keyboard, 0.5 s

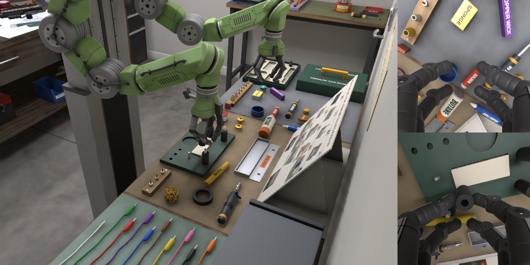R 28 600 866, 1 100 0, 66 -1 75, 17, tips 18 -15 147, 18 18 147, -18 11 145, -18 -11 145. L 265 556 1211, 0 100 0, 99 0 14, 30, tips 18 23 147, 18 -23 147, -18 -23 147, -18 23 146. Base. Camera 1551, 0 56 83, 100 -1 0

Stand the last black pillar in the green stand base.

R> a30 f8 s13 q10 x15 thumb 0 -1 0 index 0 3 1 middle 0 2 1 ring 0 -2 1
